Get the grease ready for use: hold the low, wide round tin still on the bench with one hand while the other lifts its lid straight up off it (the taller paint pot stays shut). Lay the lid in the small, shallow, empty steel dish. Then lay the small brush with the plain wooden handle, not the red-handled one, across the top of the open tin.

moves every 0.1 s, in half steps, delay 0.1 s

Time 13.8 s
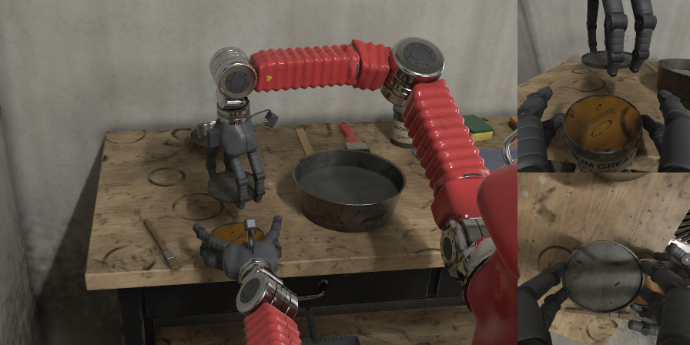C529 R491662534502599511560508420090t519445647i518551647m482553647r482446647e571608540 L493676507479514597598500521126t518576647i518426647m482437646r482559646e520665369

R498500580514454496500i502442483m502440484r502562482 L506482479t500498500m500489500r500512500
R498500579514454496500i502442483m502440483r502562482 L510472463m500494500r500509500
R499500577514454496500i502441483m502440483r502562482 L512466449m500498501
R497500578512454495500i502441483m502440483r502562482 L513466448
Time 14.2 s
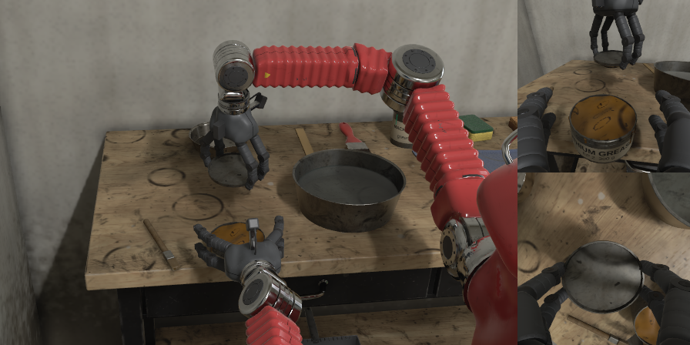C529 R490663552500598521583511446090t519445647i518551647m482553647r482446647e572612542 L494671500479514597598500522126t518574647i518426647m482425646r482573646e518664361

R497500578512454495500i502442483m502440483r502562482 L513472454
R498502580514452496500i502442483m502440484r502562482 L511476462
R498500579513452498500i502442483m502440484r502562482e511528513 L508482471
R498498579513454498500i502442483m502440483r502562482 L505488481
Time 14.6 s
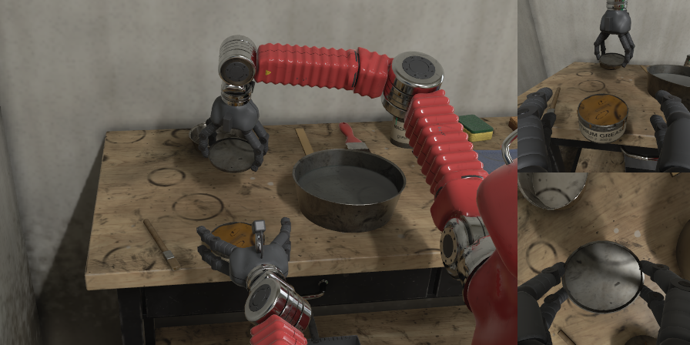C529 R489663569495596528597512479090t519445647i518551647m482553647r482446647e573616544 L496666491479514597598500522126t518574647i518426647m482426647r482574646e517663353

R500500579514454496500i502441483m502440483r502562482
R498502579514454496500i502441483m502440483r502562482
R498502580514452496500i502442483m502440484r502562482
R498500580514454496500i502442483m502440484r502562482
